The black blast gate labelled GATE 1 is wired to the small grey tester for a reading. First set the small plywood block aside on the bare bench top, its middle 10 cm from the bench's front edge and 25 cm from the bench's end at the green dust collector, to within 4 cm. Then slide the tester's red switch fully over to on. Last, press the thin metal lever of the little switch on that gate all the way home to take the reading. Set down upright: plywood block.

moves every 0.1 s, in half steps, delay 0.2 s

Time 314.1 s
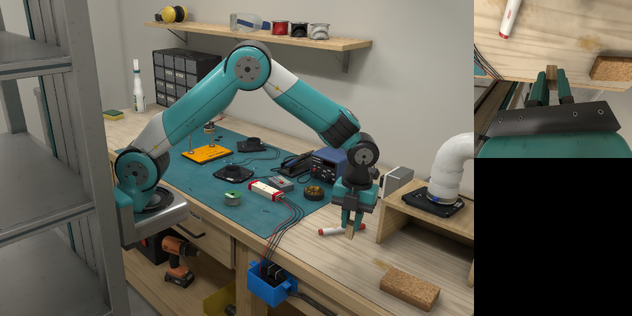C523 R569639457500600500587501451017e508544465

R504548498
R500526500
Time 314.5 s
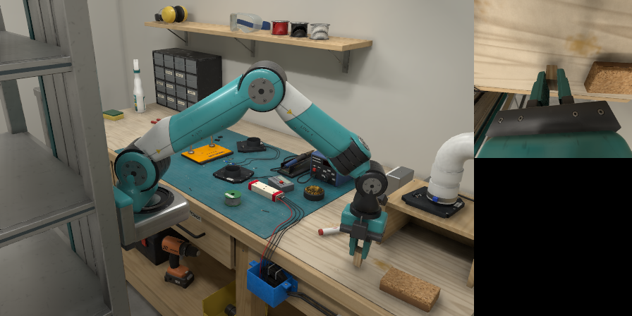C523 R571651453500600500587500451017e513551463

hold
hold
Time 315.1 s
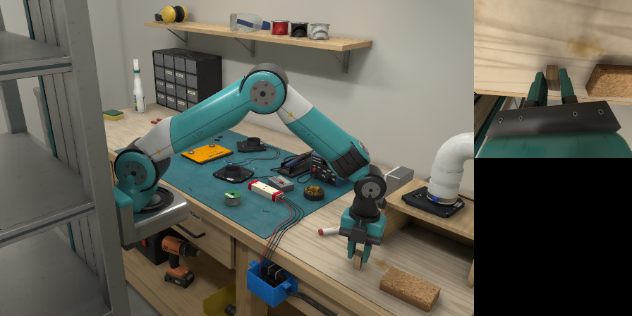C523 R571653453500600500587500451033e513551463

hold
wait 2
R500476500
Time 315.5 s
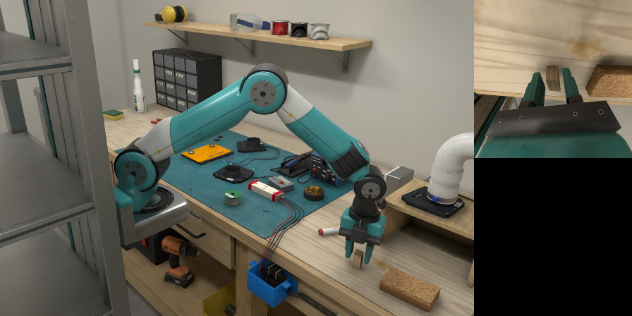C523 R571652453500600500587500451033e513551463

R500452504
R491428525
R481422549
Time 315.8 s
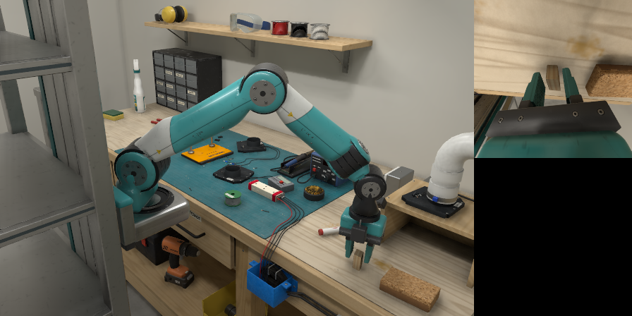C523 R571649453500600500587500451033e511548464

R470432575
R464456595
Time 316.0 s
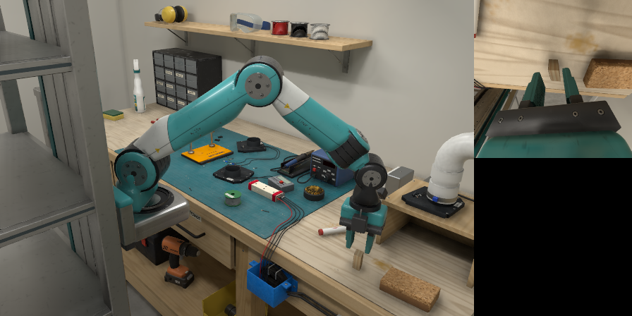C523 R570641457500600500587500451033e507543467

R461478605500506500500
R460488607500510500500
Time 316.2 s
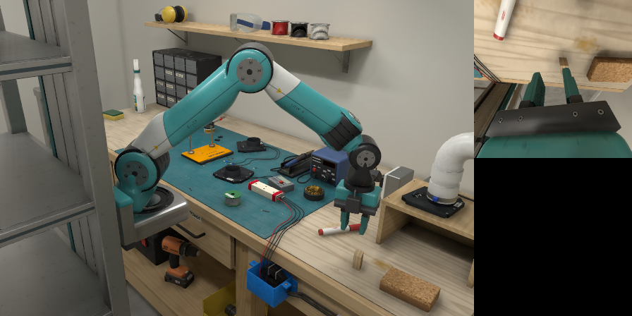C523 R568636463500600500587500451033e505540470

R460496607502514501500
R458498608502518501500
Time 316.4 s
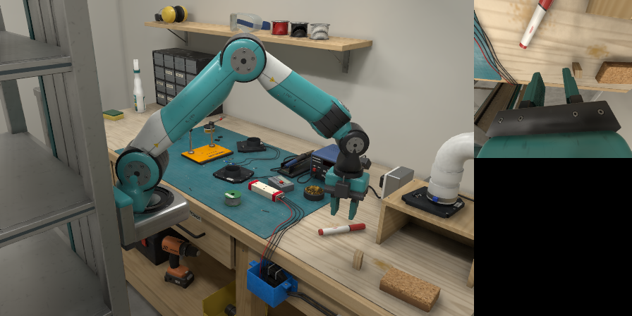C523 R563633474501600500586499450033e501536475

R460500607502520501500
R461500608500520500500
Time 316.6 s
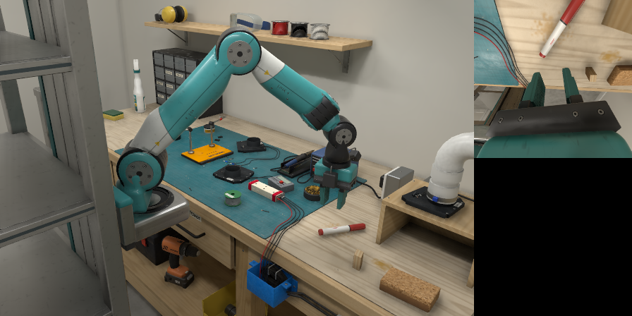C523 R559633485500600500584500445033e498533481

R460502607500522500500
R457502610500524500500
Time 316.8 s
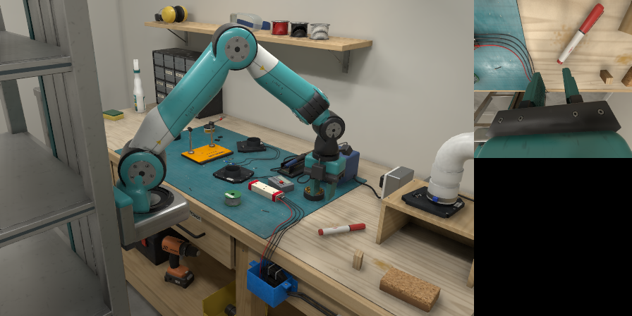C523 R554632499500600500578500438033e495532489

R458502608502524501500
R461506608502524501500
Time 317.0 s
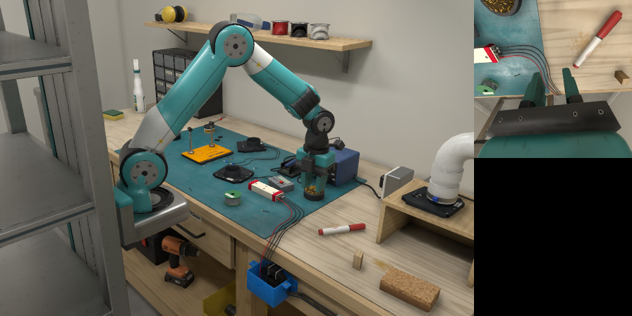C523 R551633508500600500574499433033e494531492

R461510608502522501500
R460514607500522500500
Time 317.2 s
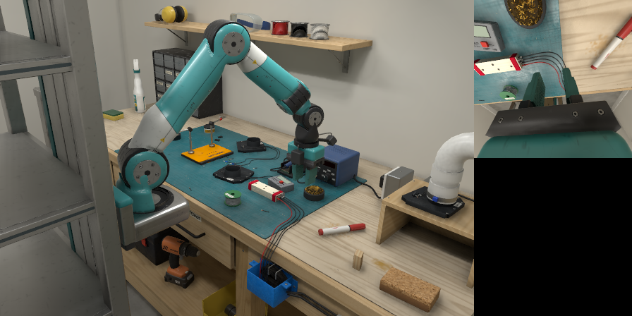C523 R545633522500600500566500425033e491532500

R463518597500520500500
R469520584500518500500
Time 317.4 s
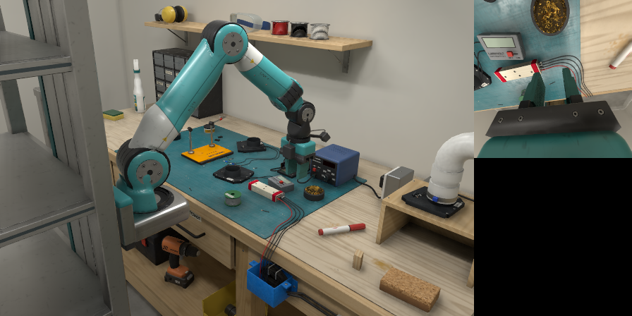C523 R541634534500600500560500420033e490533506

R477520559502514501500
R486514534503510499500
